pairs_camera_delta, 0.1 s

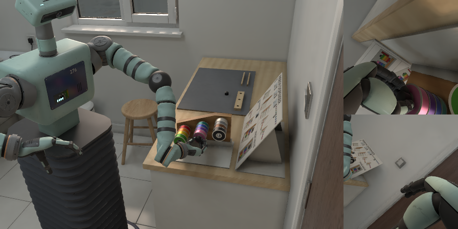R -289 125 872, 53 67 52, 82 -56 -11, 81, tips 13 -10 103, 18 89 104, 3 90 105. L 108 107 1340, 28 -53 80, -89 -46 0, 12, tips 13 -26 104, 17 -49 105, 4 -53 105. Base. Camera 875, -5 -86 -51

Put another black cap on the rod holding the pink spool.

R: position x=+0 y=+0 z=+0 thumb thumb_x=+0 thumb_y=+0 thumb_z=+0 index index_x=+0 index_y=+0 index_z=+0 middle middle_x=+0 middle_y=+0 middle_z=+0 | L: position x=+2 y=-8 z=+5 rotation rx=+0.1 ry=-0.5 rz=-0.2 grip=-12 thumb thumb_x=+2 thumb_y=-14 thumb_z=-4 index index_x=-1 index_y=+9 index_z=-3 middle middle_x=+0 middle_y=+5 middle_z=-2 | base forward=+0 left=+0 turn_left=+0.0
